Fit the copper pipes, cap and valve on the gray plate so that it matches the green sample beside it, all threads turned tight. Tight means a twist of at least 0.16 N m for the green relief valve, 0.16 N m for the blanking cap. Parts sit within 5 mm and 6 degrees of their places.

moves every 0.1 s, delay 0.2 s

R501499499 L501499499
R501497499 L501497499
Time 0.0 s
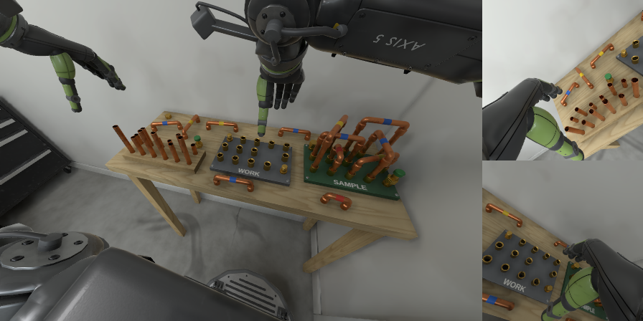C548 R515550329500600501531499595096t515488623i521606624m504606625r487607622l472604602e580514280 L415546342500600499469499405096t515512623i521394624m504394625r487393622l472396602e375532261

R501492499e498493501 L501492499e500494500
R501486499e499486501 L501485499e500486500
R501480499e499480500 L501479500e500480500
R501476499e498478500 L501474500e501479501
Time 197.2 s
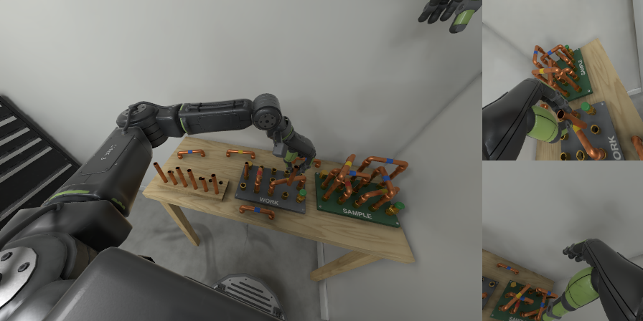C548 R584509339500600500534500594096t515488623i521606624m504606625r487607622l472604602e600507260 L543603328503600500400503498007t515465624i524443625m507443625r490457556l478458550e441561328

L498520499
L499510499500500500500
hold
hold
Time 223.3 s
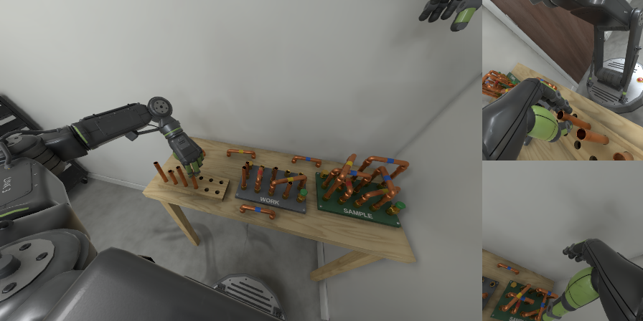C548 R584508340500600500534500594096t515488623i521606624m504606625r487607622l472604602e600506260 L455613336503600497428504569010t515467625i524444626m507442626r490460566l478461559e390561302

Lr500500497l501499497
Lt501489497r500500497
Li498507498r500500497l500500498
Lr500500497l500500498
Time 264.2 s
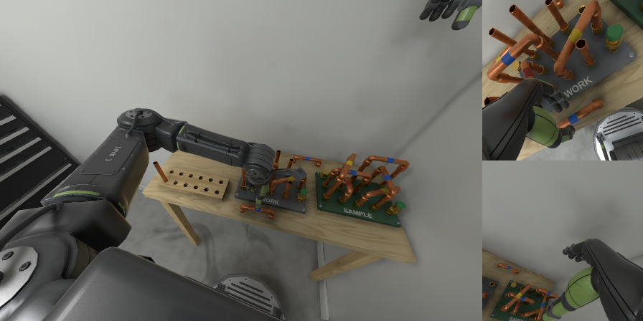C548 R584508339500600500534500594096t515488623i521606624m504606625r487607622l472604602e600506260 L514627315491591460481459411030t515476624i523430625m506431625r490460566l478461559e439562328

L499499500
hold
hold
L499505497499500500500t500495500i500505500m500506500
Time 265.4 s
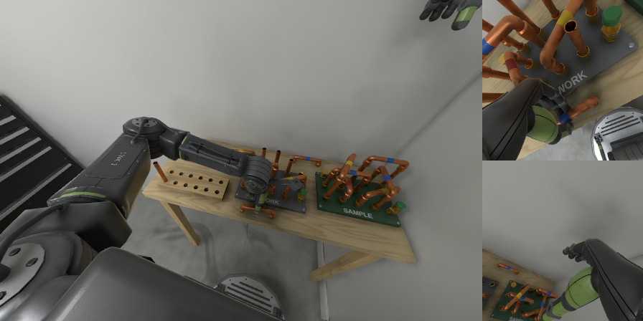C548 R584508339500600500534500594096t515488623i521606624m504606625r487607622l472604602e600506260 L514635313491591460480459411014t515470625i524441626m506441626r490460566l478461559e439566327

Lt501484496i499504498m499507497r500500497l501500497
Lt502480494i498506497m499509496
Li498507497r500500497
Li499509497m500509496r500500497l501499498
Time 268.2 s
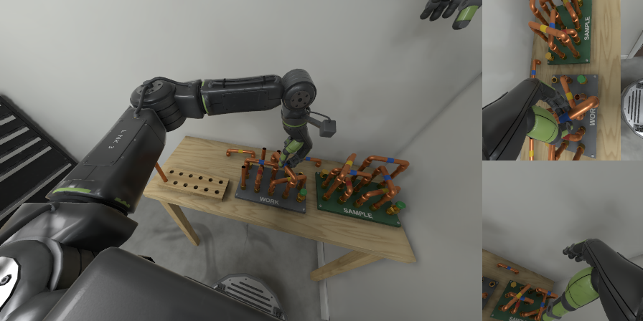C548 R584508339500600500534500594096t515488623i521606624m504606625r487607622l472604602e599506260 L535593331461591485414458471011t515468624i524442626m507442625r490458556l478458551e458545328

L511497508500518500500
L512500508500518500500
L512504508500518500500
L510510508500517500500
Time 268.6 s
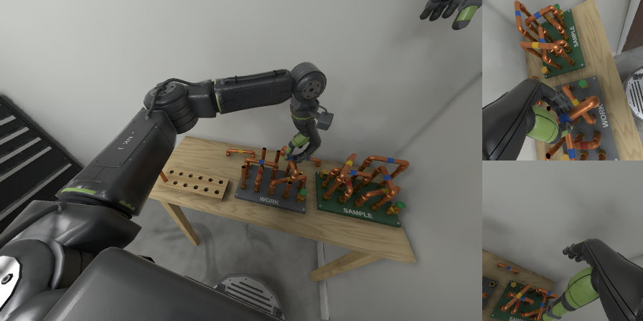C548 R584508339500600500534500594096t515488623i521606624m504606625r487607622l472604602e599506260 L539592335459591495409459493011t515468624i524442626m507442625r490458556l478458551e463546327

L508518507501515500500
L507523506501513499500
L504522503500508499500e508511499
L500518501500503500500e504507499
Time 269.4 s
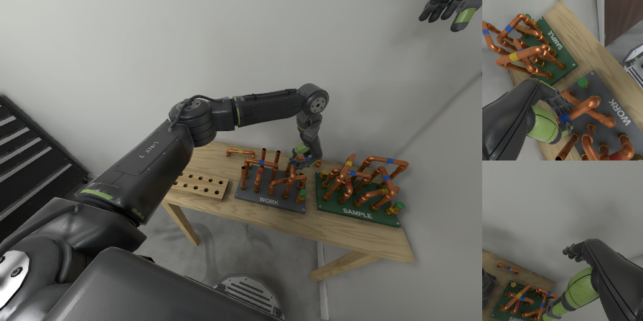C548 R584509339500600500534500594096t515488623i521606624m504606625r487607622l472604602e600506260 L546606340459591509412458523011t515468624i524442626m507442625r490458556l478458551e472554325

hold
hold
L498499499
L497498499
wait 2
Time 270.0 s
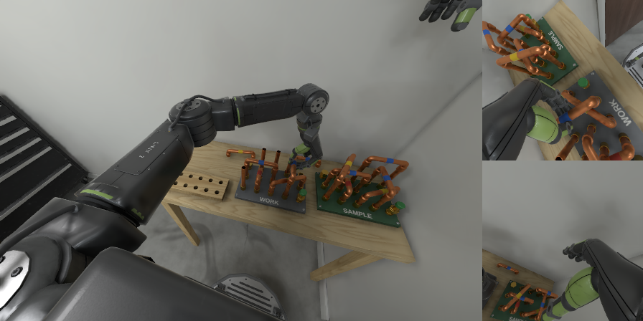C548 R584509339500600500534500594096t515488623i521606624m504606625r487607622l472604602e600506260 L546605340460591509412459523011t515468624i524442626m507442625r490458556l478458551e472554326

hold
L499500499
L499501500500501500500
L499503500501501501500
L498503499
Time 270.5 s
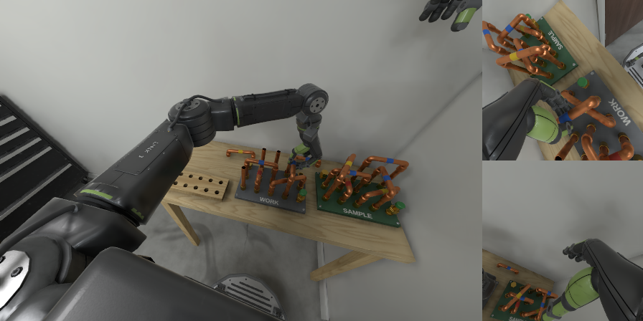C548 R584509339500600500534500594096t515488623i521606624m504606625r487607622l472604602e600506260 L546606340460591509412459523011t515468624i524442626m507442625r490458556l478458551e472554326

L498504499500500500500
L498504499
L499504499
L499503499
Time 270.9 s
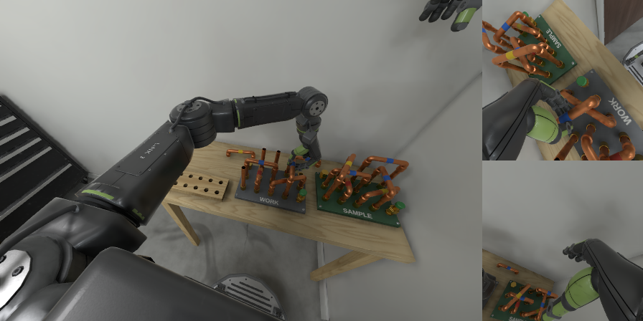C548 R584509339500600500534500594096t515488623i521606624m504606625r487607622l472604602e600506260 L546608340459591509412458523011t515468624i524442626m507442625r490458556l478458551e472555326

L499503499
L499504499i497509496r500499500
L498504499
L498504499
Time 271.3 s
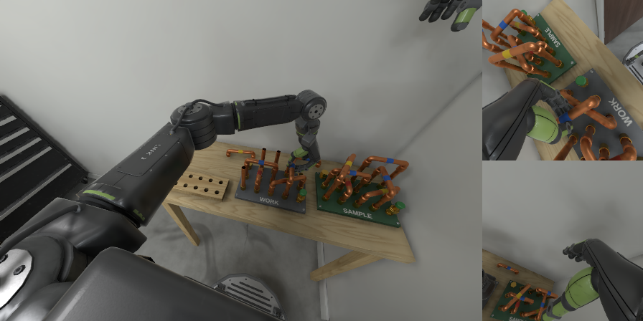C548 R584509339500600500534500594096t515488623i521606624m504606625r487607622l472604602e600506260 L546610340459591509412458523011t515468624i524442626m507442625r490458556l478458551e472556326

L499503499
hold
hold
L498499499
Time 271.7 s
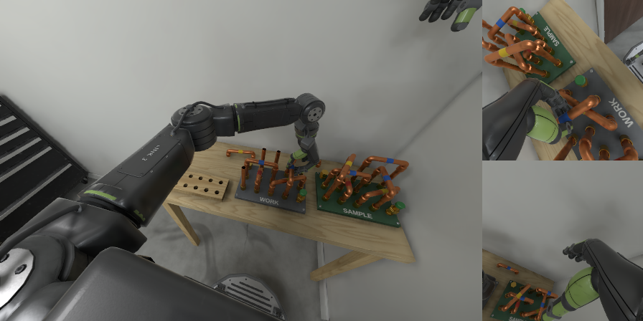C548 R584509339500600500534500594096t515488623i521606624m504606625r487607622l472604602e600506260 L546612340459591509412458523011t515468624i523442625m507442625r490457556l478458551e472557326

hold
Lt501491498i500505499m500504499
Lt499500500i500501500m500501500
Lt500502500i500498500m500498500
Lt500504500i499496500m500496500
L501494499t500507500i500490500m500488500r500501502l500501501
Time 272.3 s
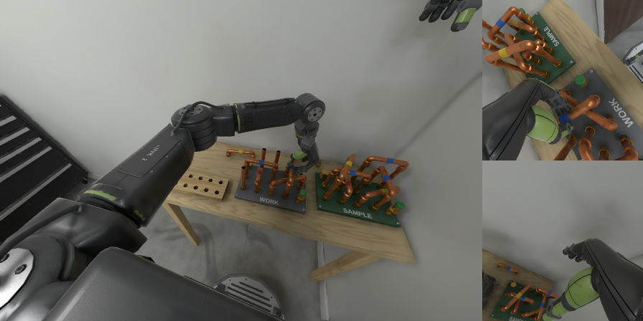C548 R584509339500600500534500594096t515488623i521606624m504606625r487607622l472604602e600506260 L546612340459591509412458523013t515469625i523442625m507442626r490457556l478458551e472557326

L504484498t500506500m500490500r500500504l501502505
L499475497500501499500t500503500i501494500r500501504l500501504
L485472498500501498500m500499500l501502504
L468474500499501497500t500499500r500503504l501501504
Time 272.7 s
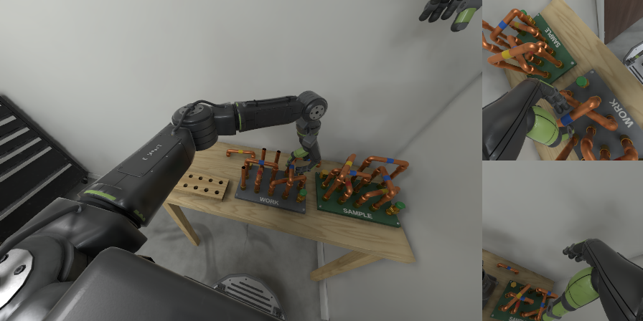C548 R584509339500600500534500594096t515488623i521606624m504606625r487607622l472604602e600506260 L547607340459591510412458523030t515476625i523432625m507431626r490457559l478460554e473554325

L454479502498502496500r500502504l501500504e451493509
L446484502498503495500r500501504
L443488502498503494500
L443492502498503494500r500500502l500500501
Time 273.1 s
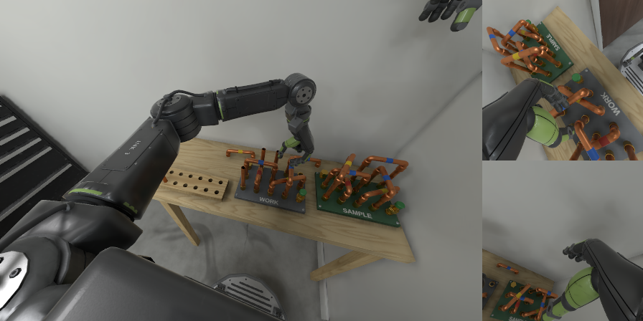C548 R584509339500600500534500594096t515488623i521606624m504606625r487607622l472604602e599506260 L535598340463593509411462526030t515476625i524431625m507431626r490460563l479461558e459552328

L444495501498503495500
L444496501498503495500e445505488
L444497502497503495500e447503484
L444498502497503495500
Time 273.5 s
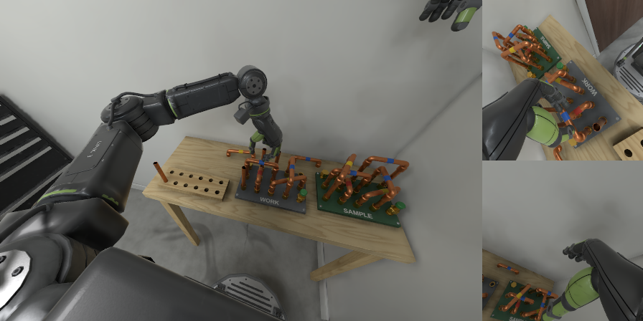C548 R584508339500600500534500594096t515488623i521606624m504606625r487607622l472604602e600506260 L511595341472596509409471530030t515476625i524431625m507431626r490460566l479461560e433554327

L444500501498503495500
L444501501498503495500
L445501502497503495500
L445501502497503496500
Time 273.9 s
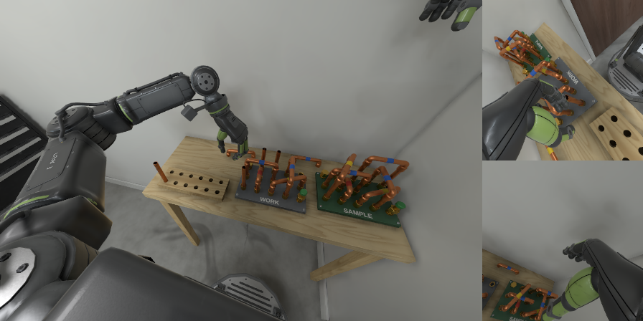C548 R584508339500600500534500594096t515488623i521606624m504606625r487607622l472604602e600506260 L484594342482598507409481536030t515476625i524431625m507431626r490460566l479461560e405557315

L445503502498503496500
L445504502498503495500e472497472
L446505502497503495500e477497474
L446506501497504495500e481496477
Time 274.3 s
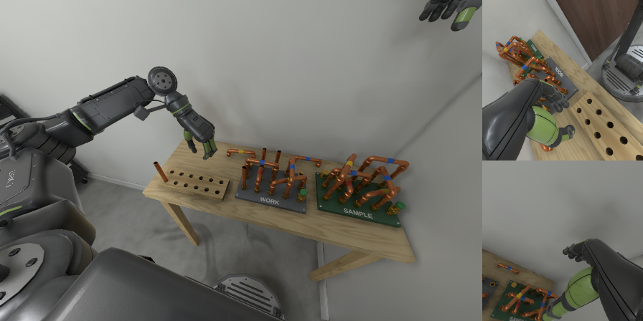C548 R584508339500600500534500594096t515488623i521606624m504606625r487607622l472604602e600506260 L463595343489599504409489540030t515476625i524431625m507431626r490460566l479461560e393558305

L446508501498504495500e486498481
L449509502498503496500e489500484
L453512502498502496500
L463514501498502497500
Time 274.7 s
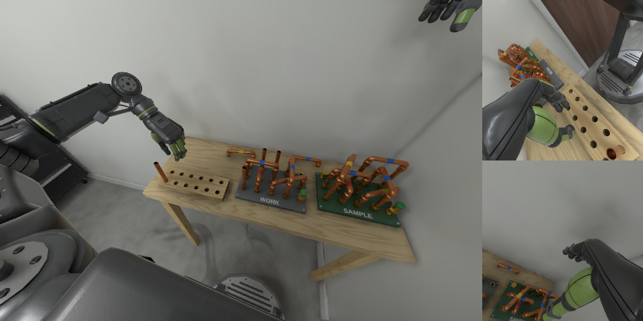C548 R584509340500600500534500594096t515488623i521606624m504606625r487607622l472604602e600506260 L436599344499600500411499546030t515476625i524431625m507431626r490460566l479461560e383556292

L476514500
L489510499500501500500
hold
L501499499
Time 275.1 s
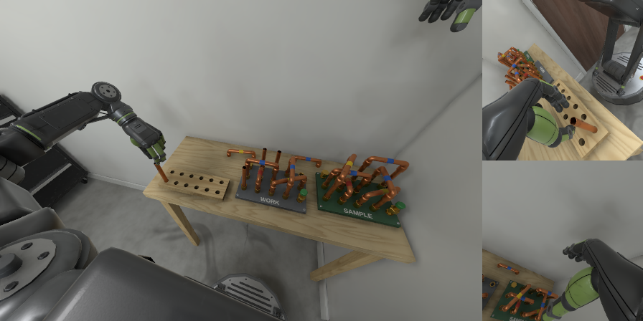C548 R585509340500600500534500594096t515488623i521606624m504606625r487607622l472604602e601506260 L423605345503600498412504547030t515476625i524431625m507431626r490460566l479461560e382557290

hold
hold
hold
hold
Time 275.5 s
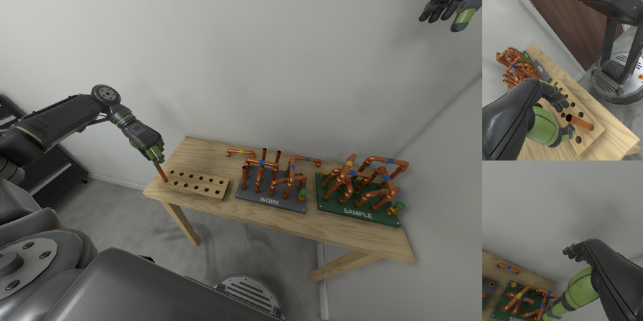C548 R585509340500600500534500594096t515488623i521606624m504606625r487607622l472604602e601506260 L421606345503600498412504548030t515476625i524431625m507431626r490460566l479461560e382557290

L502499498
L503499498
hold
hold
hold
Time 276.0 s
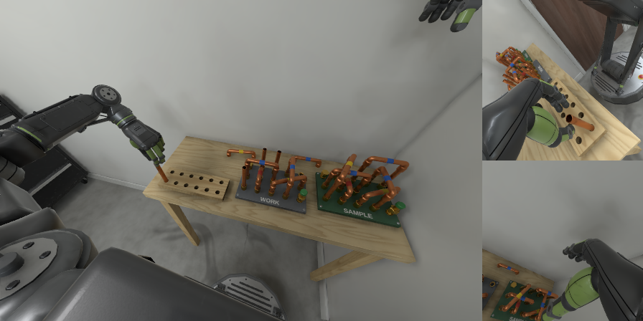C548 R585509340500600500534500594096t515488623i521606624m504606625r487607622l472604602e600506260 L422606345503600498412504548030t515476625i524431625m507431626r490460566l479461560e382557289

L501507498t500494500i500505500m500506500
L502515498499500500500
L502516498t500495500i500505500m500506500
L501511499t500495500i500505500m500506500
L500505499t500495500i500505500m500506500
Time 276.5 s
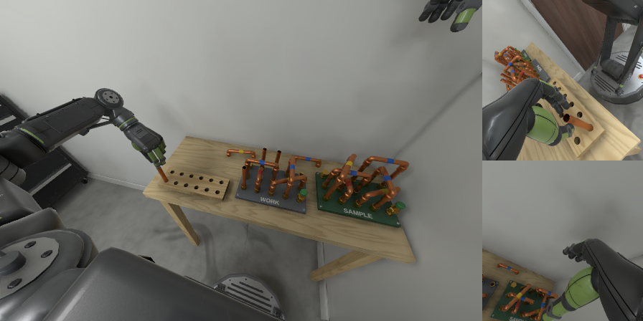C548 R585509340500600500534500594096t515488623i521606624m504606625r487607622l472604602e600506260 L422610345503600497412504548021t515471625i524434625m507435626r490460566l479461560e382558290

Lt500495500i500505500m500506500
Lt500495500i500506500m500506500
Lt500500499i500506499m500501499
Lt500494498i500502499m499503498r500500499
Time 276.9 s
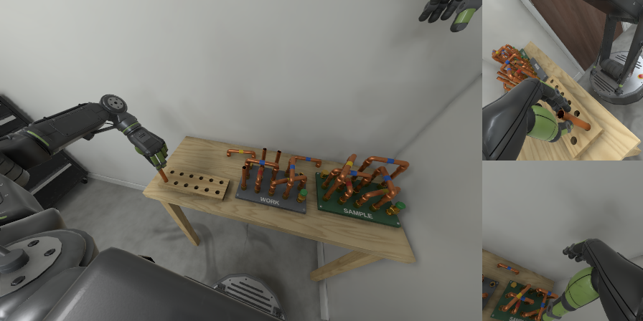C548 R585509340500600500534500594096t515488623i521606624m504606625r487607622l472604602e600506260 L422613345503600497412505548011t515467625i524440626m507441626r490460566l479461560e382558290

Lt501486496i499503498m499506497r500500498l500500498
Lt502484495i499503498m499506497r500500497
Lt501486496i498505498r500500497l501500497
Lt501488496i498507498m500507497r500500497
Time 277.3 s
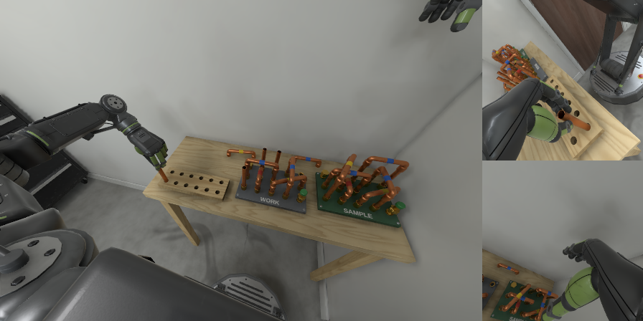C548 R585509340500600500534500594096t515488623i521606624m504606625r487607622l472604602e600506260 L422613345503600497412504548008t515466625i524442625m506443625r490460565l479461559e382558290

Lr500500497l501499497
Lr500500497
hold
L501497499r500500497l500500498
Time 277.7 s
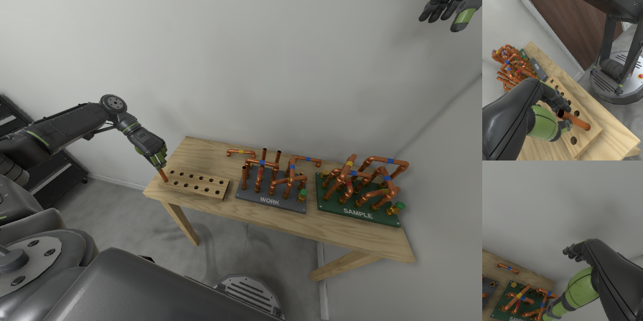C548 R585509340500600500534500594096t515488623i521606624m504606625r487607622l472604602e600506260 L422613345503600497412504548007t515465624i523441626m506443625r491460562l479460556e382558290

L501487499
L502476498
L511472498501498500500m499506498r499499499l500499498
L523471499500496500500
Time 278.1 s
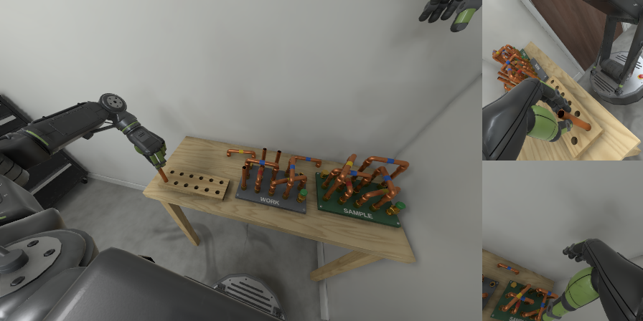C548 R585509340500600500534500594096t515488623i521606624m504606625r487607622l472604602e601506260 L422611345503600497412505548007t515465624i523442626m506443625r491460558l479460553e382558290

L535472500500493500500t501486495i499508497m500507497
L543474501500491500500t501484495r500499499l500499499
L547476501500490500500t501483494i498509497m500508496
L548477501500490499500r500498499e509497514
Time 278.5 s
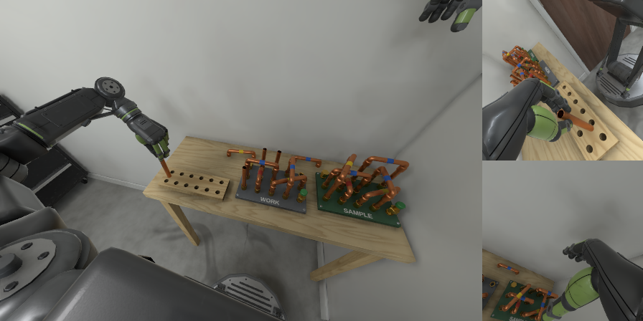C548 R585509340500600500534500594096t515488623i521606624m504606625r487607622l472604602e601506260 L431599345503600498409504542007t515465624i524442626m506444626r490459557l479459552e383557291

L548480500500490499500
L549481499500489500500
L550482500500489500500
L550482501500490500500
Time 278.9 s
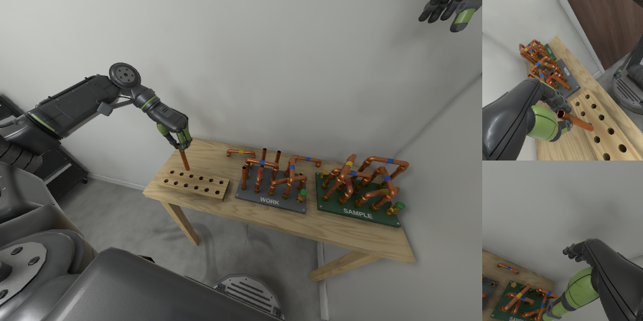C548 R584509340500600500534500594096t515488623i521606624m504606625r487607622l472604602e600506260 L452590346504600498404504528007t515465624i523442626m506444626r490458556l478458551e386556297

L550483500501490499500
L550484500501489499500e523494522
L550485500500489500500e524491522
L550486500500489500500
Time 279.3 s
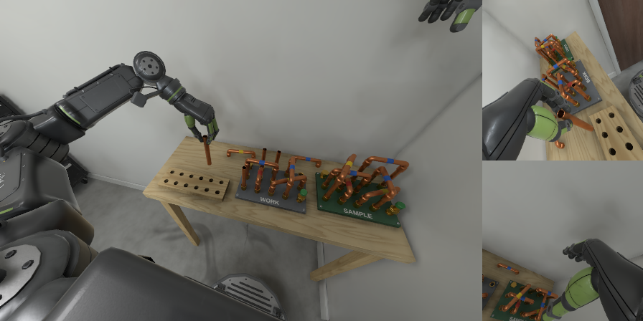C548 R584509340500600500534500594096t515488623i521606624m504606625r487607622l472604602e600506260 L474583347503600498401504513007t515465624i523442626m506444626r490457556l478458551e394556306

L551487500500489500500
L551488500501489499500
L551489501501489499500
L551490501500489500500
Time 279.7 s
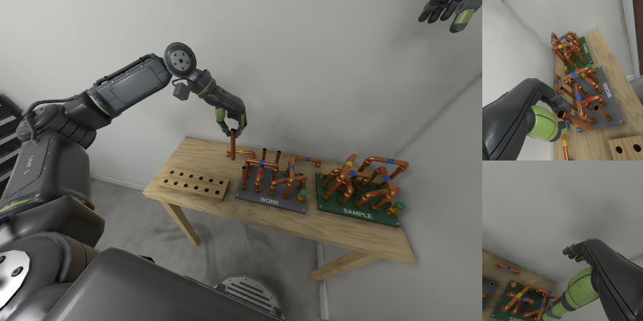C548 R584509339500600500534500594096t515488623i521606624m504606625r487607622l472604602e600506260 L499577348503600499400503494007t515465624i523442626m506444626r490457556l478458551e411551319

L552492500500489500500e542487516
L551494500501489499500e543486513
L551496501501489499500e543488510
L551499501500489500500
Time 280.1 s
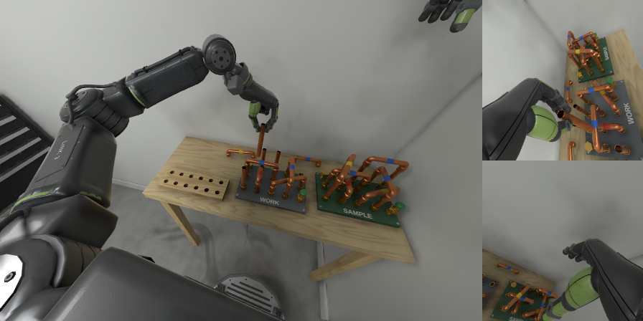C548 R584509339500600500534500594096t515488623i521606624m504606625r487607622l472604602e600506260 L518574349503600499402503479007t515465624i523442626m506444626r490457556l478458551e424547324

L551502501500489500500
L550506501501489499500
L547514501501489499500
L542522501501490500500
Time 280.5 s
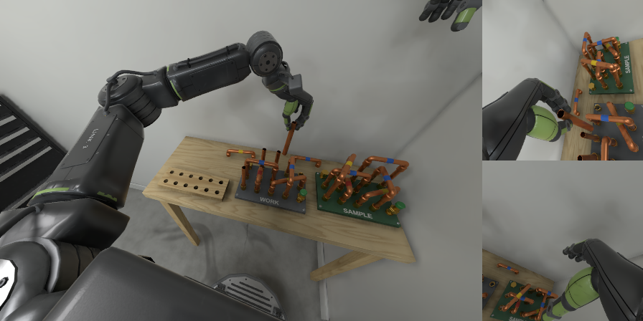C548 R584509339500600500534500594096t515488623i521606624m504606625r487607622l472604602e600506260 L541573350503600500407503464007t515465624i523442626m506444626r490457556l478458551e444542328

L532532501500492500500e531510497
L520540501500495499500
L508543501t500483494
L500541500
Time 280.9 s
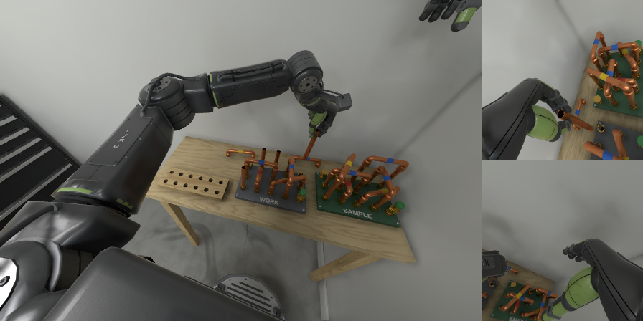C548 R584509339500600500534500594096t515488623i521606624m504606625r487607622l472604602e599506260 L560583351503600501413503451007t515465624i523442626m506444626r490457556l478458551e461544328

L497531499
L498521499
L499510499
hold
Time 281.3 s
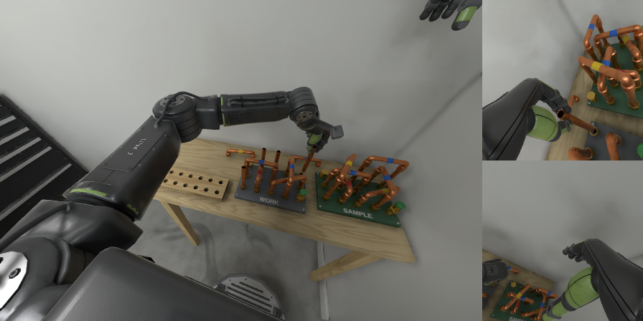C548 R584508339500600500534500594096t515488623i521606624m504606625r487607622l472604602e599506260 L562601351503600501414504449007t515465624i523442626m506444626r490457556l478458551e463554328

hold
hold
hold
hold
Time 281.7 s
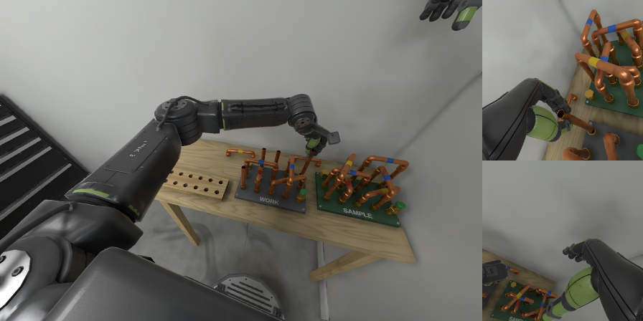C548 R584508339500600500534500594096t515488623i521606624m504606625r487607622l472604602e599506260 L562603351503600501414504449007t515465624i523442626m506444626r490457556l478458551e463555328

L497499500
L496499500
hold
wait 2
L498499498501499500500
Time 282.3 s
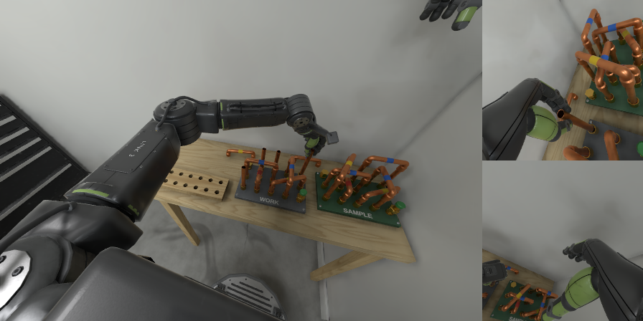C548 R584508339500600500534500594096t515488623i521606624m504606625r487607622l472604602e599506260 L562603351503600501414504449007t515465624i523442626m506444626r490457556l478458551e463555328

L497501497502499499500
L497502498
L497504499
L498504499e501499500
